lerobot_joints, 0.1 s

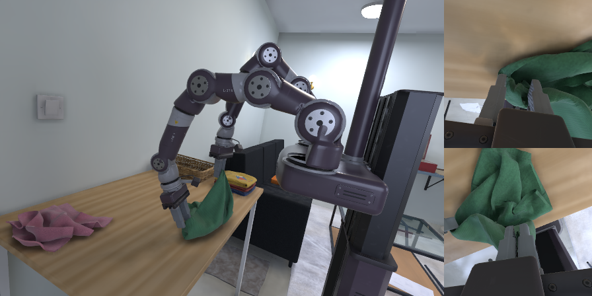R joints -28 49 -8 122 -1 17 44, 383 -15 187, 1 0 -100, -26 -97 0, 7. L joints 2 67 15 79 13 42 -12, 410 170 56, -36 -17 -92, 7 -99 16, 32. Torso joints 813. Base. Camera 70 758 463, 37 -91 -19, -91 -40 14
{"right_j1.pos": -28.4, "right_j2.pos": 48.5, "right_j3.pos": -7.7, "right_j4.pos": 121.7, "right_j5.pos": -0.6, "right_j6.pos": 17.0, "right_j7.pos": 43.8, "right_grip.pos": 7, "left_j1.pos": 2.5, "left_j2.pos": 67.1, "left_j3.pos": 14.9, "left_j4.pos": 79.0, "left_j5.pos": 13.5, "left_j6.pos": 41.7, "left_j7.pos": -12.3, "left_grip.pos": 34, "t1.pos": 813.5, "forward.pos": 0.0, "left.pos": 0.0, "turn_left.pos": 0.0}

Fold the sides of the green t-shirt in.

{"right_j1.pos": -28.4, "right_j2.pos": 48.5, "right_j3.pos": -7.7, "right_j4.pos": 121.7, "right_j5.pos": -0.6, "right_j6.pos": 17.1, "right_j7.pos": 43.8, "right_grip.pos": 5, "left_j1.pos": 2.8, "left_j2.pos": 65.4, "left_j3.pos": 14.6, "left_j4.pos": 79.9, "left_j5.pos": 13.0, "left_j6.pos": 42.9, "left_j7.pos": -12.0, "left_grip.pos": 34, "t1.pos": 813.4, "forward.pos": 0.0, "left.pos": 0.0, "turn_left.pos": 0.0}
